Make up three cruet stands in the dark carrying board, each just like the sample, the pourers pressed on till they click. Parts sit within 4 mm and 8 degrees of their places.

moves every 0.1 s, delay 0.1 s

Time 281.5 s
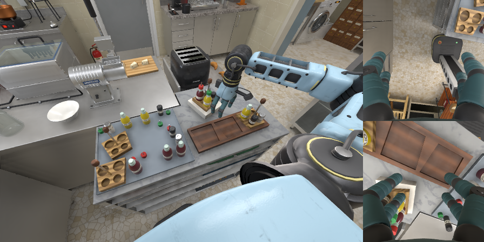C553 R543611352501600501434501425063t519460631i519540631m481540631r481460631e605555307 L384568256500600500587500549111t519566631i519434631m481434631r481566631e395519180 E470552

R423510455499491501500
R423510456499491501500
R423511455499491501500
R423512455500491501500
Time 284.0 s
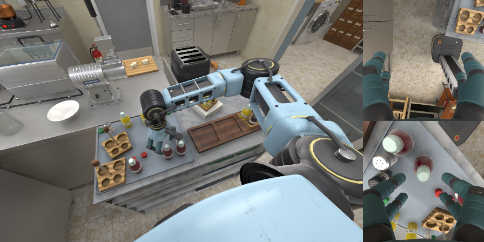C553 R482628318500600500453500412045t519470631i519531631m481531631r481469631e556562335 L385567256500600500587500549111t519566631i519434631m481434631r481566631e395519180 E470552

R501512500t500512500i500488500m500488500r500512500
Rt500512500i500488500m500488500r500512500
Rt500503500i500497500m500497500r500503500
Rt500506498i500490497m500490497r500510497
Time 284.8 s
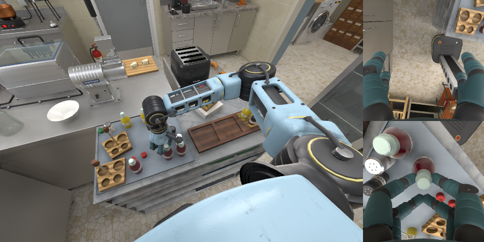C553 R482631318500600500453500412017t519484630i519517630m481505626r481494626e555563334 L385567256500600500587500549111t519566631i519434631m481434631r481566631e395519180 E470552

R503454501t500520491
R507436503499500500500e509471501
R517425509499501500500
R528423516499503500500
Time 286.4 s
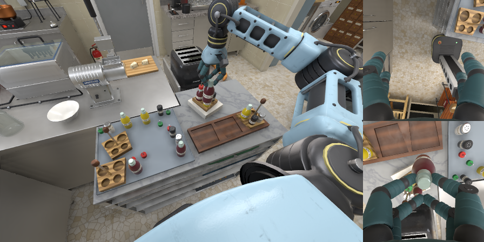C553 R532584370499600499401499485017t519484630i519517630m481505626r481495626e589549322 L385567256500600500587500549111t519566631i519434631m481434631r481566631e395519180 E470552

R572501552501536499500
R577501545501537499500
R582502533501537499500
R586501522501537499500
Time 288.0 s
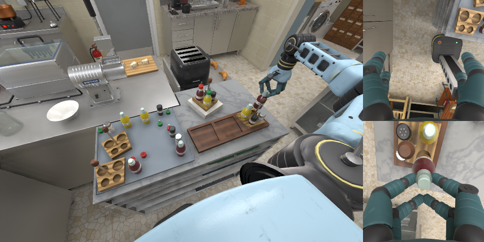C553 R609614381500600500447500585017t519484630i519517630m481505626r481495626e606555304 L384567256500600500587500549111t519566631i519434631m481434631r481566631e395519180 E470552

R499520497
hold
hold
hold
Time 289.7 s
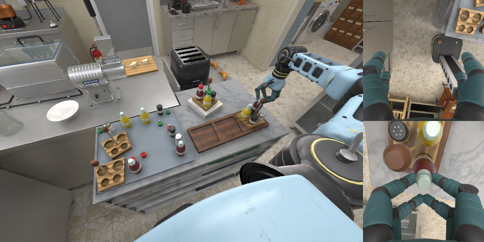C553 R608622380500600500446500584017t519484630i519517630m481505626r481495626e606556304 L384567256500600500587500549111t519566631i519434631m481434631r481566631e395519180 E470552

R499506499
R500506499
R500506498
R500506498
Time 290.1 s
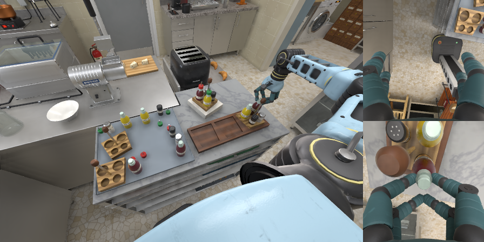C553 R608625380500600500446500584017t519484630i519517630m481505626r481495626e606556305 L384567256500600500587500549111t519566631i519434631m481434631r481566631e395519180 E470552

R499506498
R499506499
R499505499
R500503498
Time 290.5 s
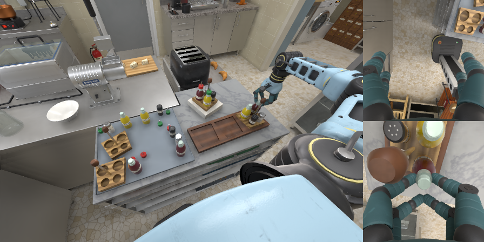C553 R608627380500600500446500584017t519484630i519517630m481505626r481495626e606556305 L384567256500600500587500549111t519566631i519434631m481434631r481566631e395519180 E470552

R500501498
hold
hold
Rt500515494i500476489m500487493r500513493
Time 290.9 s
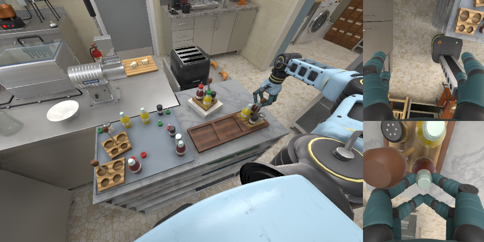C553 R608628380500600500446500584017t519484630i519518630m481505626r481494626e606556305 L384567256500600500587500549111t519566631i519434631m481434631r481566631e395519180 E470552

Rt500505498i500491497m500496498r500504498
R499496499t500499500i500501500m500501500r500499500
R499494499t500497500i500503500m500503500r500497500
R500485499t500495500i500505500m500505500r500495500
R500473498t500482500i500517500m500521503r500479503
R500454498t500474500i500522500m500530504r500470504
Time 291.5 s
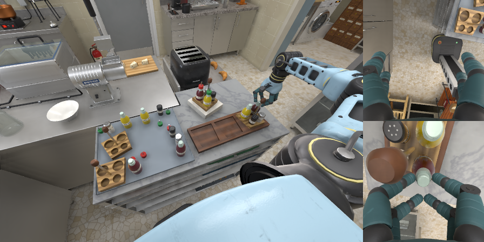C553 R608625380500600500446500584031t519477630i519524631m481512627r481488627e606556305 L384567256500600500587500549111t519566631i519434631m481434631r481566631e395519180 E470552

R498439498t500481501i500518500m500528504r500472504
R488439497500496499500t500491500i500510500m500519502
R474450495500490499500r500491500
R454471493501479498500m500505500r500495500
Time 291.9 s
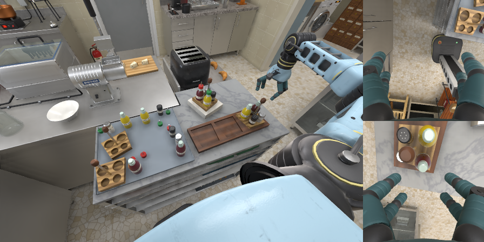C553 R605606380500600501443500582067t519458631i519541631m481539631r481461631e607554303 L384567256500600500587500549111t519566631i519434631m481434631r481566631e395519180 E470552

R437489491501469498500
R426501489502462498500
R421507488502458499500
R420509487502457499500
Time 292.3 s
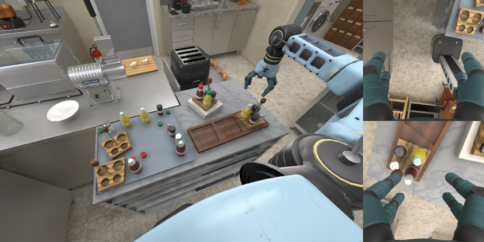C553 R587604378502600503420500561067t519458631i519541631m481541631r481459631e607554303 L384567256500600500587500549111t519566631i519434631m481434631r481566631e395519180 E470552

R420510487502457500500
R419510487502458500500e485498521
R420510487502458501500e481496524 Le500497500
R420510488502458501500
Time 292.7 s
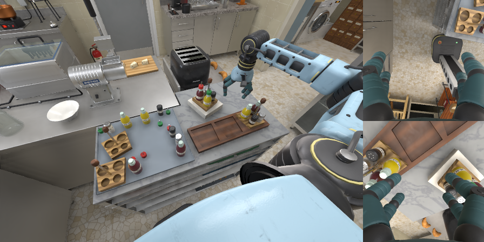C553 R558609374501600506401501512067t519458631i519541631m481541631r481459631e603555310 L384568256500600500587500549111t519566631i519434631m481434631r481566631e395519180 E470552

R421510488503457501500
R421509488503457501500
R421510487503458502500
R420510487502458502500
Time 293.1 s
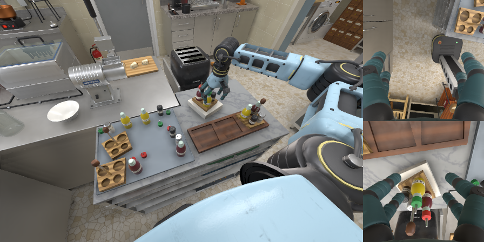C553 R532612371497600509407501464067t519458631i519541631m481541631r481459631e594554319 L385568256500600500587500549111t519566631i519434631m481434631r481566631e395519180 E470552

R421510488502458503500
R421511488502458503500e453501529
R421512488502458503500e449501526
R422515488502458503500
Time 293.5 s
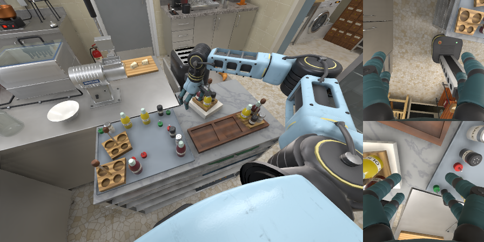C553 R506615368491599508433500426067t519458631i519541631m481541631r481459631e579555328 L385568256500600500587500549111t519566631i519434631m481434631r481566631e395519180 E470552

R423518489502457504500
R424525489501458504500
R428532489501460504500
R438541490501470503500
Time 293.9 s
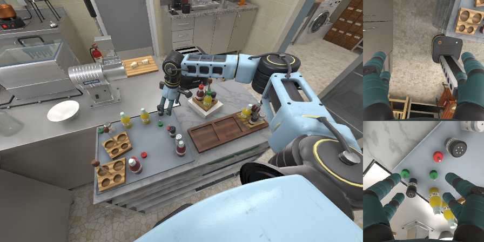C553 R482622365485599503474499403067t519458631i519541631m481541631r481459631e560558334 L385568256500600500587500549111t519566631i519434631m481434631r481566631e395519180 E470552

R451546492501481503500
R469543495501491502500
R484535497
R495521498
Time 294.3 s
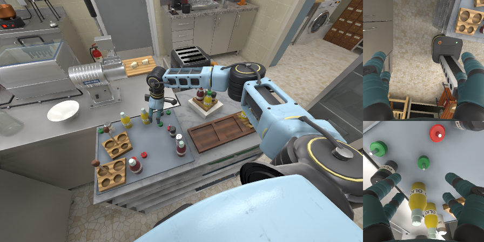C553 R469635363483599501491499400067t519458631i519541631m481541631r481459631e549563334 L385568256500600500587500549111t519566631i519434631m481434631r481566631e396519180 E470552

R500511499
hold
hold
hold
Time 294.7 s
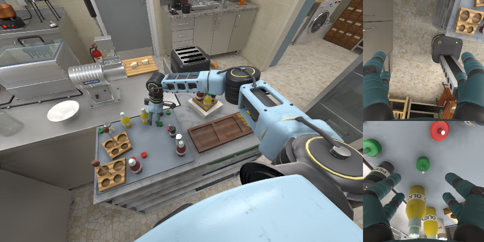C553 R468639363483598501491500400067t519458631i519541631m481541631r481459631e546566334 L385568256500600500587500549111t519566631i519434631m481434631r481566631e395519180 E470552

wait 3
R502500500
R503500500
hold
hold
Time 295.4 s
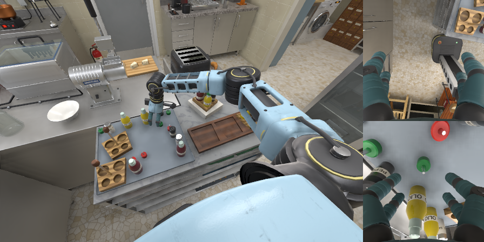C553 R468639363483598501491500400067t519458631i519541631m481541631r481459631e547566334 L385568256500600500587500549111t519566631i519434631m481434631r481566631e395519180 E470552

hold
R501513499t500507500i500494500m500494500r500506500
R501525498t500513500i500488500m500488500r500512500
R501531498t500513500i500488500m500488500r500512500
R501525499t500512500i500488500m500488500r500512500
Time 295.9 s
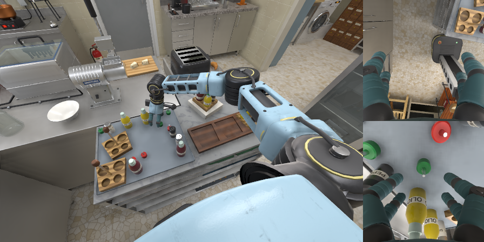C553 R468642363483598501491500400057t519464631i519537631m481537631r481463631e546568334 L385568256500600500587500549111t519566631i519434631m481434631r481566631e395519180 E470552

R502515499t500512500i500488500m500488500r500512500
Rt500512500i500488500m500488500r500512500
R501502499t500510500i500488500m500488500r500512500
Rt500502500i500495499m500496499r500505499
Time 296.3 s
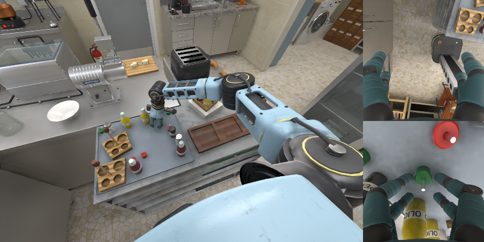C553 R468649363483598501491500400028t519479631i519523631m481523631r481477631e545571333 L385568256500600500587500549111t519566631i519434631m481434631r481566631e395519180 E470552

Rt500506498i500489496m500491497r500509497
R502498500t500510495i500482492m500486493r500514493
R504490500t500512495i500481492m500485493r500515493
R508479500t500514495i500480492m500487495r500513495
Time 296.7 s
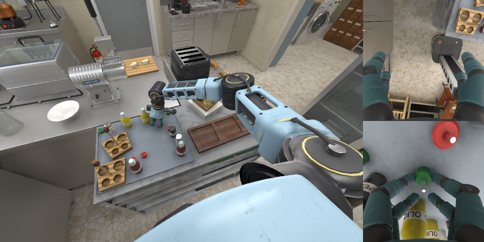C553 R468649363483598501491500400021t519482630i519519631m481510627r481490627e545570333 L385568256500600500587500549111t519566631i519434631m481434631r481566631e395519180 E470552

R523466501m500493498r500507498
R541457503e542477504
R560458505e560474499
R573463506
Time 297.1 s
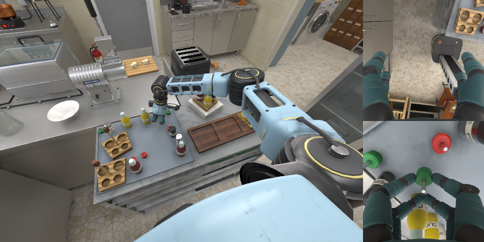C553 R474640363483598502491500400021t519482630i519519631m481506627r481494627e553566334 L385568256500600500587500549111t519566631i519434631m481434631r481566631e396519180 E470552

R581473507
R584479507
R585483507
R586484506
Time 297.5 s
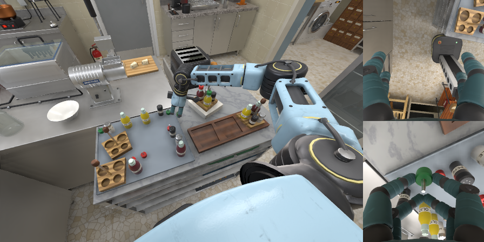C553 R498630366482598502491501400021t519482630i519519631m481506627r481494627e574560330 L385567256500600500587500549111t519566631i519434631m481434631r481566631e395519180 E470552

R586485507
R586486506
R586486507
R586486507
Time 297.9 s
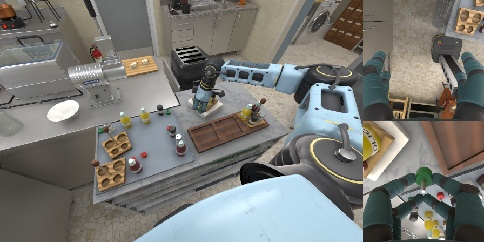C553 R525625368482598502491500400021t519482630i519519631m481506627r481494627e594557319 L385568256500600500587500549111t519566631i519434631m481434631r481566631e395519180 E470552

R586486507
R586486507
R586485506
R585485506
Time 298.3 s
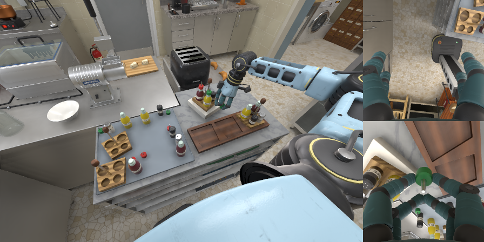C553 R552620370482598502491500400021t519482630i519519631m481506627r481494627e605556307 L384567256500600500587500549111t519566631i519434631m481434631r481566631e395519180 E470552

R578486506
R569490505
R548498503
R529505501
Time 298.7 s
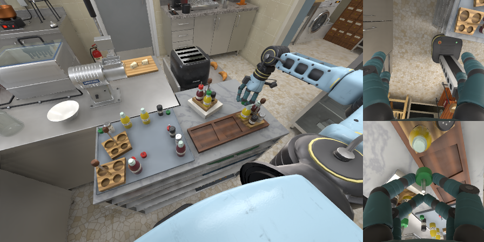C553 R578616372482598501491500400021t519482630i519519631m481506627r481494627e610554299 L384567256500600500587500549111t519566631i519434631m481434631r481566631e395519180 E470552

R513507500
hold
R501501499
hold
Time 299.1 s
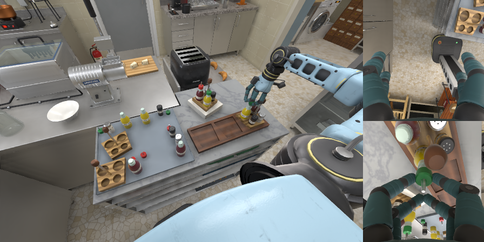C553 R586618373482598501491500400021t519482630i519519631m481506627r481494627e610554298 L384567256500600500587500549111t519566631i519434631m481434631r481566631e395519180 E470552

hold
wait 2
R498499499
hold
R498499498
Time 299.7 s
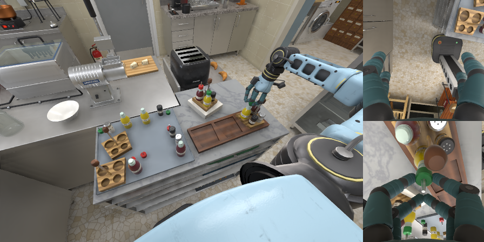C553 R586618373483598501491500400021t519482630i519519631m481506627r481494627e611554298 L384567256500600500587500549111t519566631i519434631m481434631r481566631e395519180 E470552

hold
hold
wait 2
R500501499502500500500
R500503499503500500500e502503495 Le500500499
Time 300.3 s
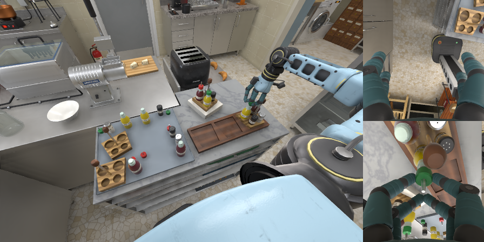C553 R585618373483598502491500400021t519482630i519519631m481506627r481494627e611554297 L384567256500600500587500549111t519566631i519434631m481434631r481566631e395519180 E470552

R501505499503500500500
R501506499
R501507498
R500507498
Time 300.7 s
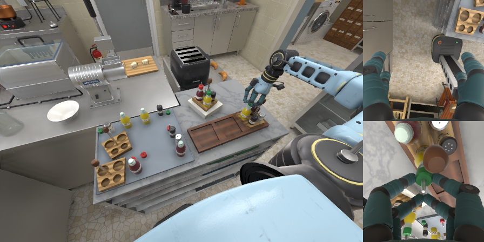C553 R585620373483598504491503400021t519482630i519519631m481506627r481494627e611555296 L384568256500600500587500549111t519566631i519434631m481434631r481566631e395519180 E470552

R500507499
R500505499
R500503499
hold
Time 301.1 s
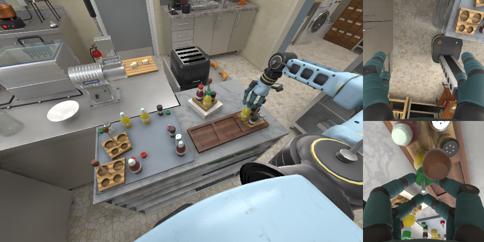C553 R585622373483598504491503400021t519482630i519519631m481506627r481494627e611555296 L384568256500600500587500549111t519566631i519434631m481434631r481566631e395519180 E470552

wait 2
R500500499t500518493i500474488m500488493r500512493
R500501499t500530483i500456471m500471478r500529478
R500502499t500541469i500446446m500460456r500540456
R500502499t500541469i500446445
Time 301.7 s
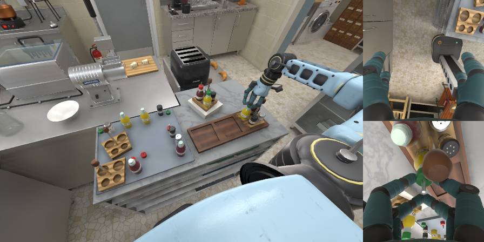C553 R585623373483598504491503400019t519484629i519519631m481505626r481495626e611555297 L384568256500600500587500549111t519566631i519434631m481434631r481566631e395519180 E470552

R500505499i500446444m500460456r500540456
R500508499t500539471i500445443
R500511499
R501513500
